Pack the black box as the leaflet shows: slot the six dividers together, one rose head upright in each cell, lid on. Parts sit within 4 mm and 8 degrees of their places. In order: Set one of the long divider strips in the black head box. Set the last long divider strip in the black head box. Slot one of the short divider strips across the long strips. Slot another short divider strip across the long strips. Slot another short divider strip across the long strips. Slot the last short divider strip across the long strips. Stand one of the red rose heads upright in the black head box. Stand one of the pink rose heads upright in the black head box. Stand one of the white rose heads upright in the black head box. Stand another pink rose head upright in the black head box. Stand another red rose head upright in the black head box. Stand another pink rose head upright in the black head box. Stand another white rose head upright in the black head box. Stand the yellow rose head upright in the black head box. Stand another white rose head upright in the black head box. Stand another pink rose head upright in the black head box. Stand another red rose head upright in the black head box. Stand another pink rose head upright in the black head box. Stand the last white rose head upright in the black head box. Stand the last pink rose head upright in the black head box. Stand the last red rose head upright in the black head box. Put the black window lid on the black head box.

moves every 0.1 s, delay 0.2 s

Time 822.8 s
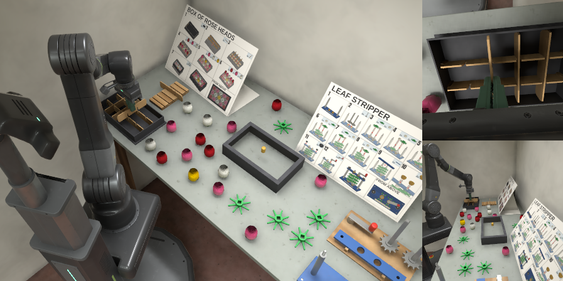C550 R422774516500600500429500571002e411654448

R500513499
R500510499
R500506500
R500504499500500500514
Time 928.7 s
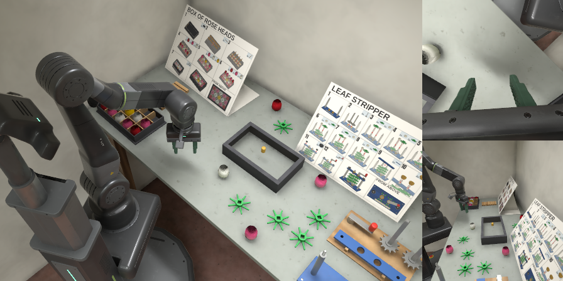C550 R477767457499600505400499500055e414650419

R541500449
R541500449498501499500
R540500449
R540500449498500500500
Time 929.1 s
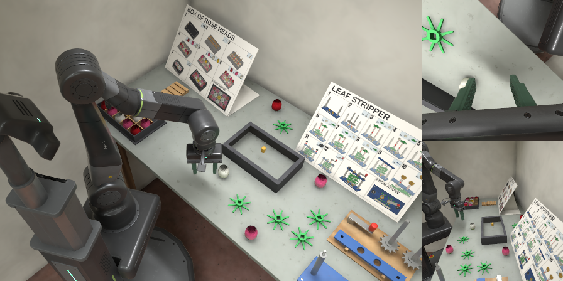C550 R493767435500600504400500500055e422650422

R540499449
R541500449498500499500
R540500449498500499500
R538501452
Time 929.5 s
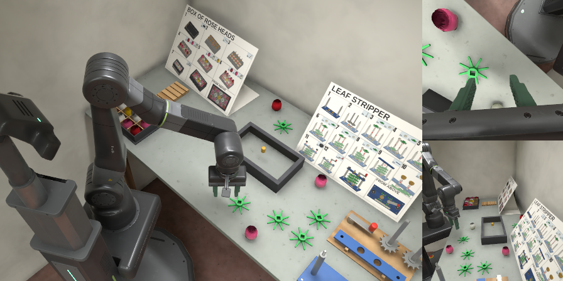C550 R512766410499600503400499500055e437652421

R534504457498500500500
R524509470
R514511483
R507507493499500499500
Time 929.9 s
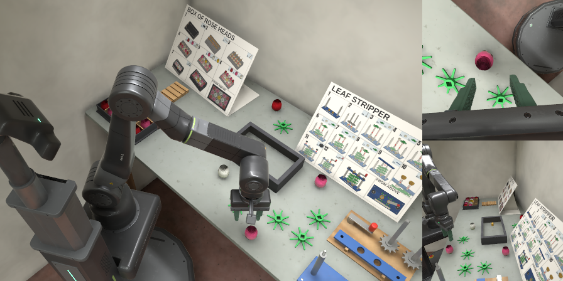C550 R527768390499600501400499500055e453657415

R502503498
hold
hold
hold
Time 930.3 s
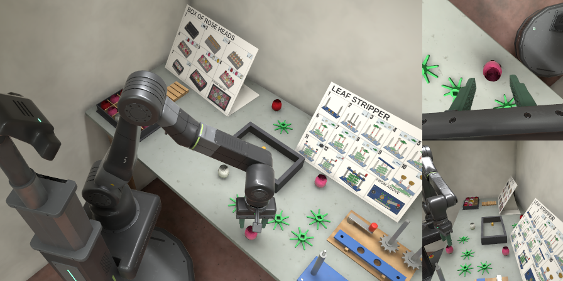C550 R530771387500600500400500500055e458659413

hold
R499499501
R498499502
hold
R499500501
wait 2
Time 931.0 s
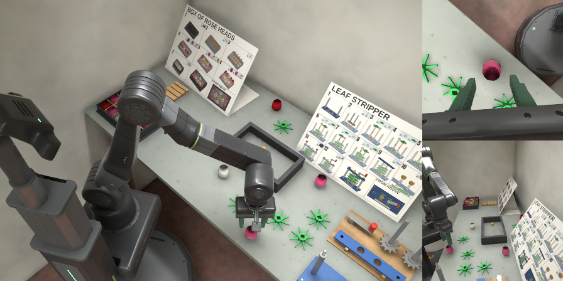C550 R529771387500600500400500500055e458659413

R500505501
R500511501
R500515500
R499516500
R499515500
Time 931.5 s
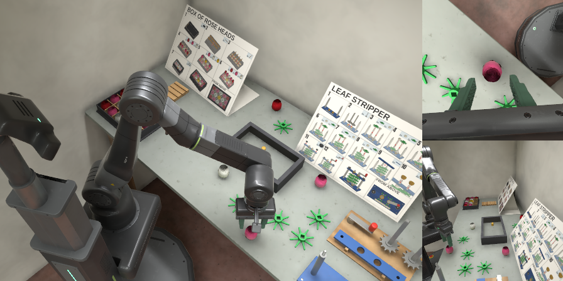C550 R530773388500600500400500500055e459660413

R499512501
R500509501
R499505501500500500481
R499502500
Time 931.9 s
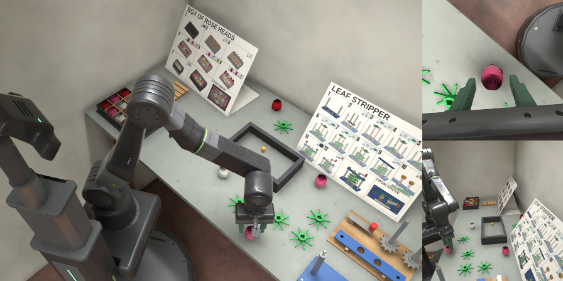C550 R530780387500600500400500500055e463662412

hold
hold
hold
hold
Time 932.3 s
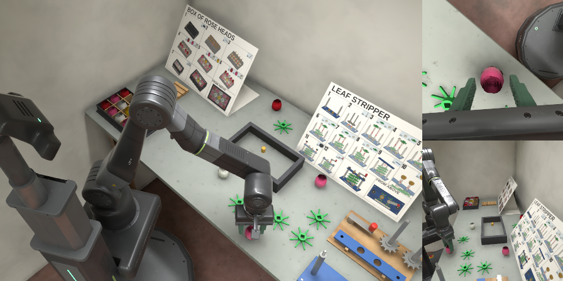C550 R530781387500600500400500500053e464662412

hold
R499496501500500500494
R499493501
R500490501
R499486501
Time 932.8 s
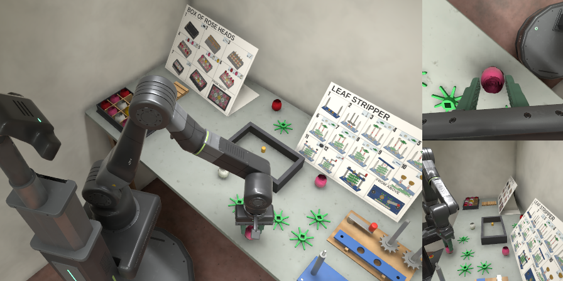C550 R530781387500600500400500500041e464662412

R496474504
R492465509
R485469520
R476480531
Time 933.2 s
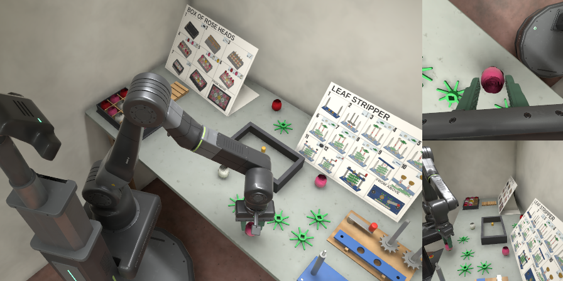C550 R529774388500600500400500500041e459660413

R468490541
R464497547
R463500549
R462500549
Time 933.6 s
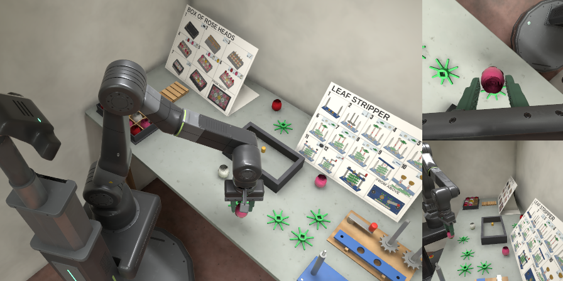C550 R520764401500600500400500500041e445654418

R462499549
R461500549
R461500549
R462500549
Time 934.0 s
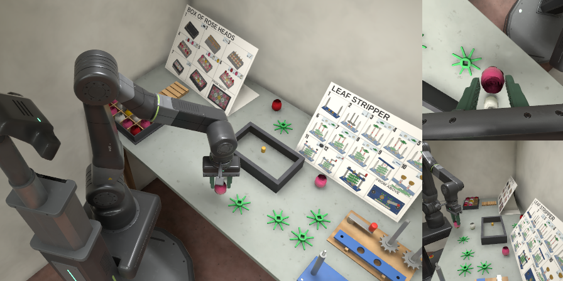C550 R504764422500600500400500500041e430651422

R462500549
R462500550
R462499550501500500500
R462500549
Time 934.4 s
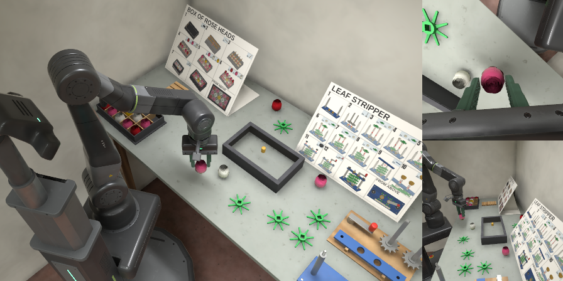C550 R488764443500600499400500500041e418650421

R463500549
R463500550
R462500550
R462500550
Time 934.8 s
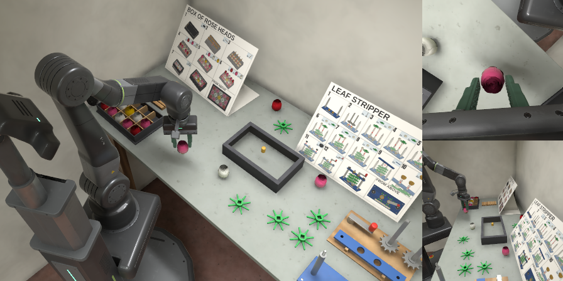C550 R472764464501600499400501500041e414650419

R462500550
R462500550
R462500550
R463500550
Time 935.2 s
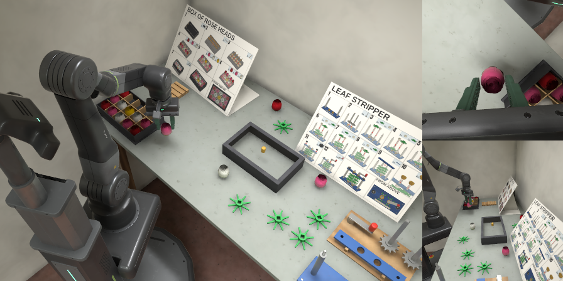C550 R458764483501600499400501500041e416650424

R463500550
R462500550
R462500550
R463500550
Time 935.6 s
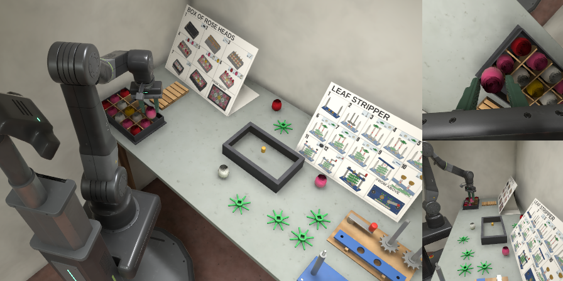C550 R440764507501600500400501500041e416651437

R465501547
R468502542
R477504530
R486506519
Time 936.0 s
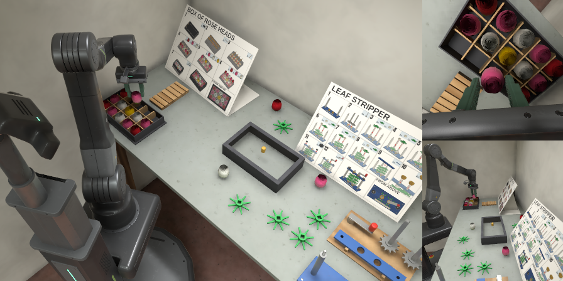C550 R424764528501600500400501500041e412655452

R494504509
R498501503
hold
hold
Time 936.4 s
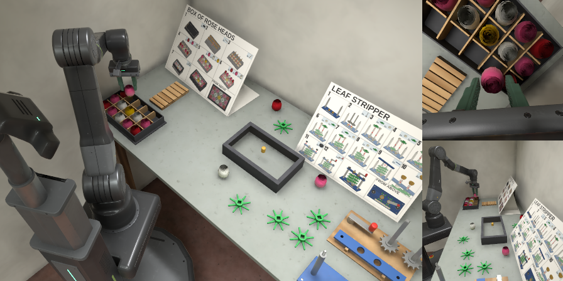C550 R417766538500600500400500500041e409658460

hold
hold
R501499498
R501499497
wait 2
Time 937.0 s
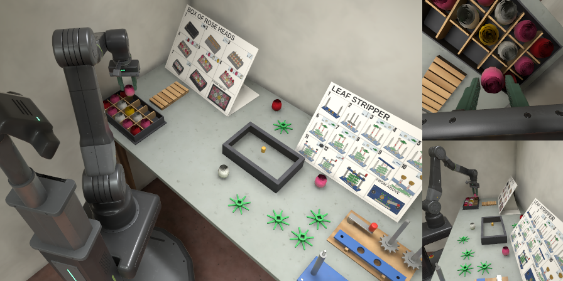C550 R417766538500600500400500500041e410658460

hold
R500504499
R500510499
R500515499
R500518499
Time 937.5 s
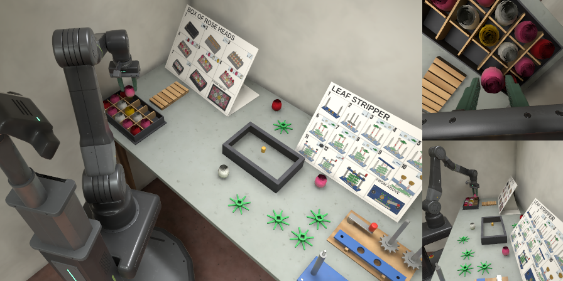C550 R417768538500600500400500500041e410658460

R500518499
R500516499
R500512499
R501508499500500500513
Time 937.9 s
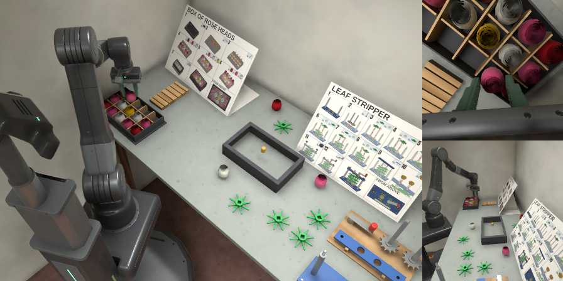C550 R417776538500600500400500500041e409660465

R501504499
hold
hold
R500498499
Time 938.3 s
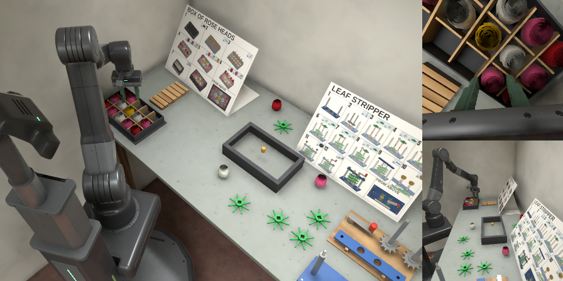C550 R417779538500600500400500500053e409661467

R500492499
R501484498
R506476494
R513471487
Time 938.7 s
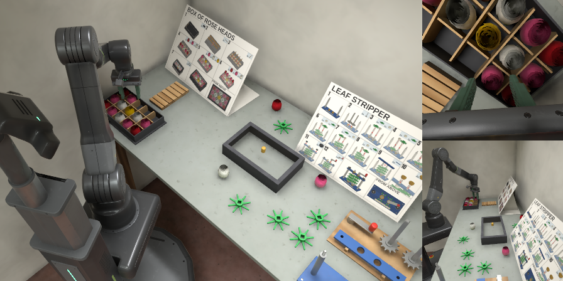C550 R417777538500600500400500500054e409661466

R526478475
R537489464
R543496458
R546498455
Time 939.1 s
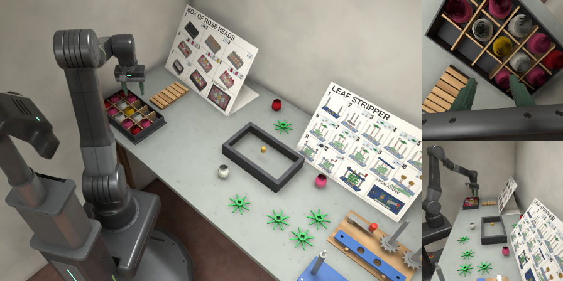C550 R426767530500600500400500500054e412656456

R547499455
R546500455
R546500455
R547500456
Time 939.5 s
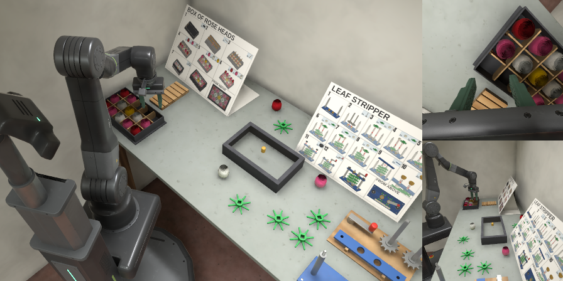C550 R445766511499600500400499500054e417652443

R547500456
R547500455
R547500455
R547500456
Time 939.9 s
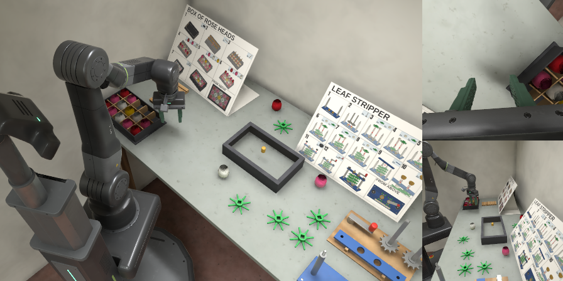C550 R462767494499600501400499500054e421651434

R546500456
R546500455
R547500455
R547500456
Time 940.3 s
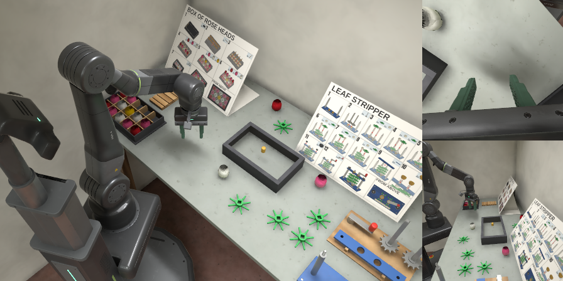C550 R485767472499600501400499500054e424651430

R544501458
R540503462
R529508473
R516512485
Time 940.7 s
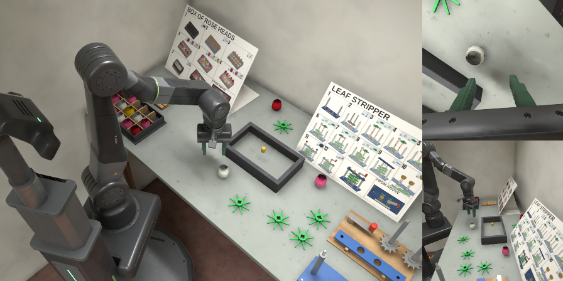C550 R504767453499600501400499500054e433652430

R507508494
hold
hold
hold
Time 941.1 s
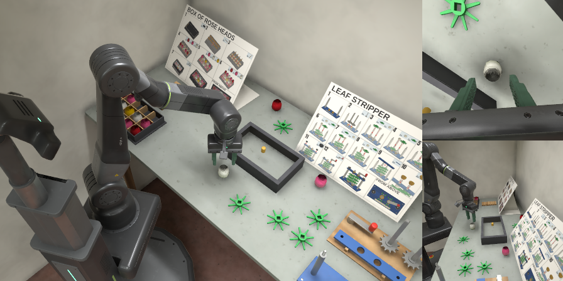C550 R510771447500600500400500500054e440653431

hold
hold
R498500501
hold
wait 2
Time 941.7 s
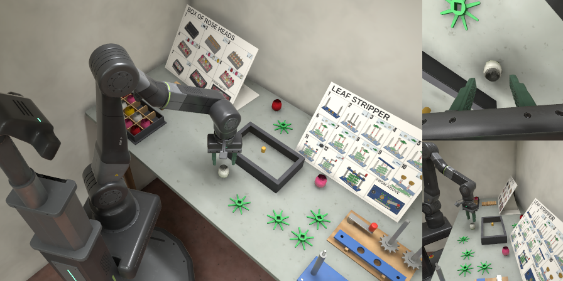C550 R510771447500600500400500500054e440653431

R500505501
R500511501
R499515500
R499516500
R499515500
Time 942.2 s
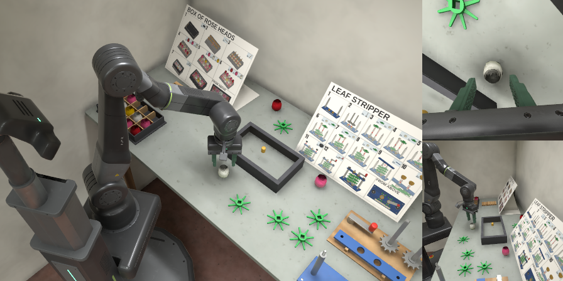C550 R510774447500600500400500500054e442654432

R499513500
R499509500
R499505500500500500482
R499502500
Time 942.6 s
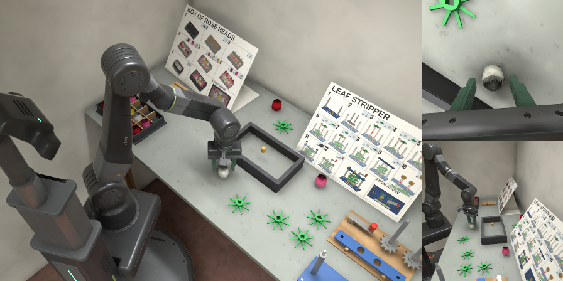C550 R510780447500600500400500500054e446655434

hold
hold
hold
R499497500500500500494
R499493500
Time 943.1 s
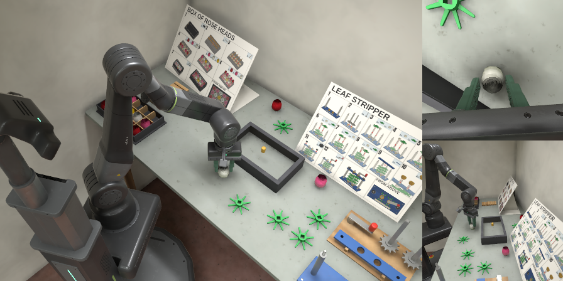C550 R510781447500600500400500500041e447656435

R499489500
R498485500
R496475503
R492466507
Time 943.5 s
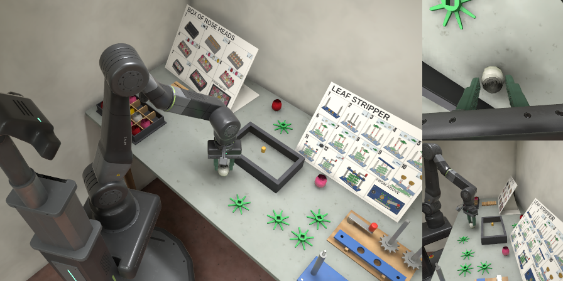C550 R510778447500600500400500500041e445655434

R482470516
R473479525
R464490534
R458497539
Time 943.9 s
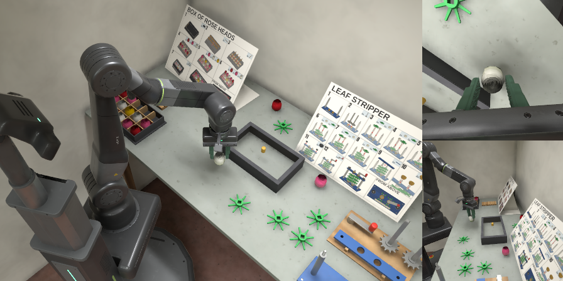C550 R505766452500600500400500500041e435652430

R456500541
R456500541
R456500541
R455500541
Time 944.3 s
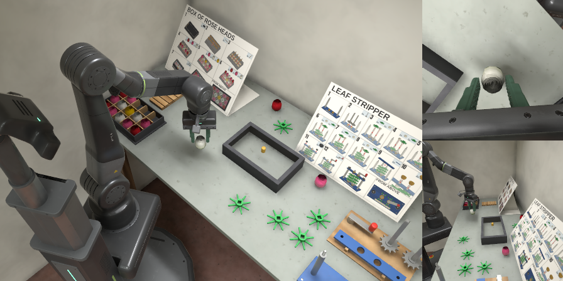C550 R487764469500600499400500500041e425651429

R455500541
R456500542
R456500542
R456500542
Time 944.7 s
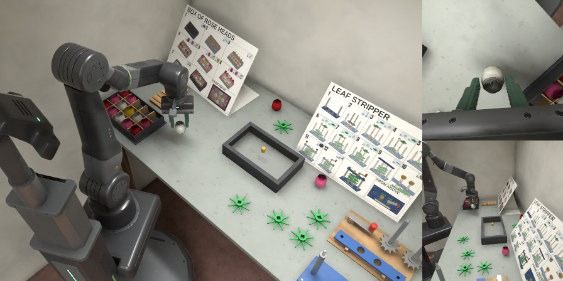C550 R468764487501600499400501500041e421650430

R456501541
R456501542
R456500542
R457500541
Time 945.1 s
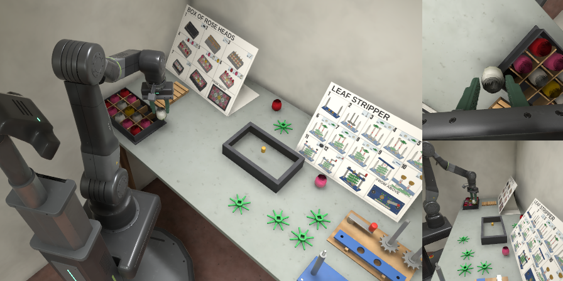C550 R452764504500600499400500500041e419651437

R460501538
R464502534
R473505526
R483506516
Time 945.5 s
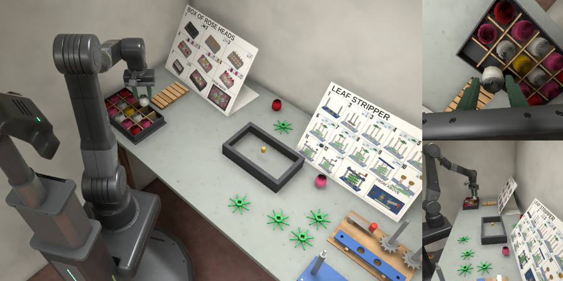C550 R432764523500600499400500500041e415653447

R493504507
hold
hold
hold
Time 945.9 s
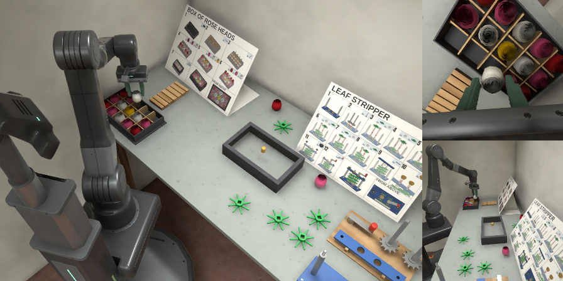C550 R426766529500600500400500500041e413656454

hold
hold
R501500498
hold
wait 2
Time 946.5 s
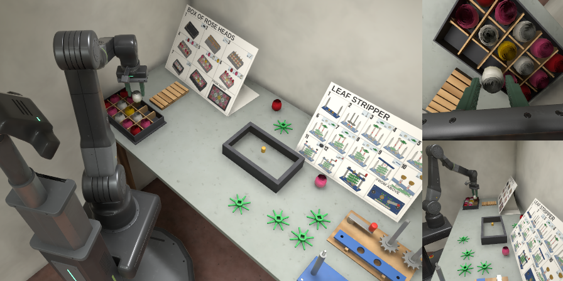C550 R426766529500600500400500500041e413656454

R500504499
R500510499
R500515500
R500517500
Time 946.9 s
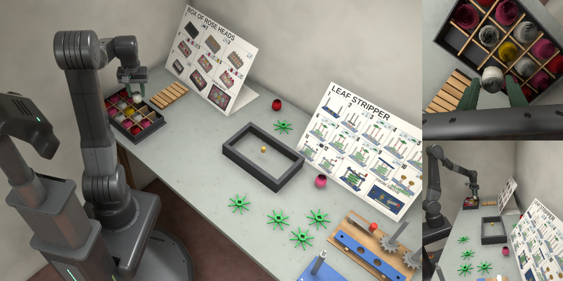C550 R426768529500600500400500500041e413656454

R500518499
R500516499
R500512499
R500508499500500500513
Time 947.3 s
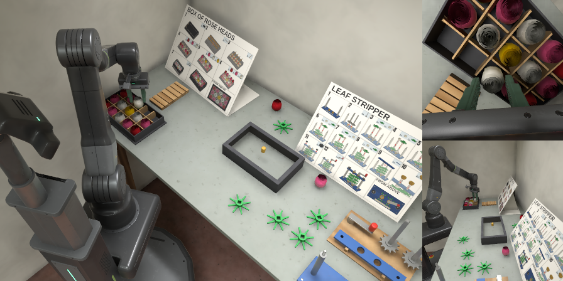C550 R426776529500600500400500500041e413657459

R500505499
hold
hold
R501498499
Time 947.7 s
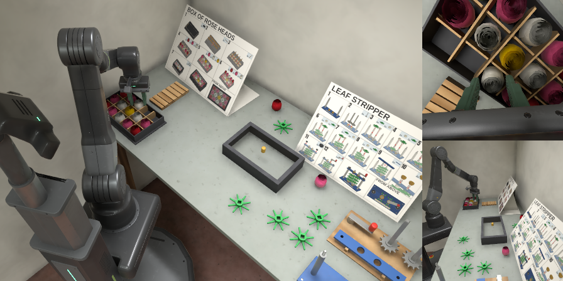C550 R426779529500600500400500500053e412659462

R501492499
R501484499
R506476496
R515472491
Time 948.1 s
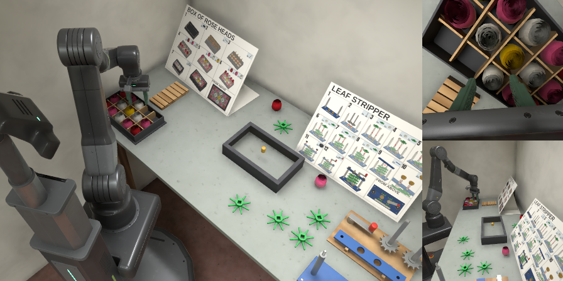C550 R426777529500600500400500500054e413658461

R530478483
R543488476
R551495472
R554499471
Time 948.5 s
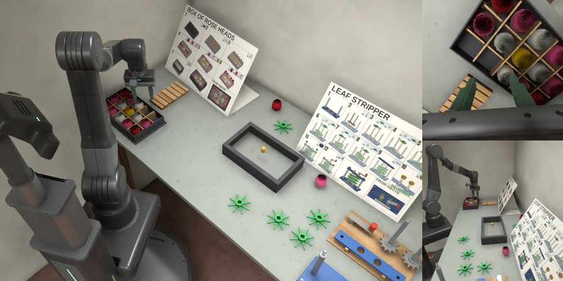C550 R436767524500600500400500500054e415655452

R555500470500500499500
R555500470
R554500470
R554500470
